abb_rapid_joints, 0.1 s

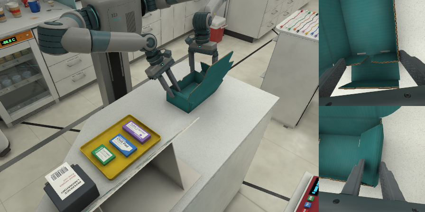R joints 109 36 -111 116 -104 57 -96, 636 -97 70, 41 24 -88, 9 -97 -23, 32. L joints 109 27 -108 101 96 -74 -13, 636 101 77, 18 -1 -98, -98 -8 -17, 119. Torso joints 635. Base. Camera 1212 -675 718, -57 48 -67, 66 75 -2
T_ROB_R: MoveAbsJ [108.9,36.2,-110.9,116.0,-104.3,56.5,-96.2], vmax, fine, tool0;
T_ROB_R: g_MoveTo 32.5;
T_ROB_L: MoveAbsJ [109.4,26.9,-108.3,101.1,96.0,-73.9,-13.2], vmax, fine, tool0;
T_ROB_L: g_MoveTo 118.9;
Set_torso [635.5];
Set_base [0.0,0.0,0.0];

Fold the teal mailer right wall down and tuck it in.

T_ROB_R: MoveAbsJ [110.9,29.3,-115.1,114.2,-105.4,64.6,-95.1], vmax, fine, tool0;
T_ROB_R: g_MoveTo 23.2;
T_ROB_L: MoveAbsJ [107.9,26.4,-108.4,98.4,98.1,-74.5,-15.7], vmax, fine, tool0;
T_ROB_L: g_MoveTo 118.2;
Set_torso [634.5];
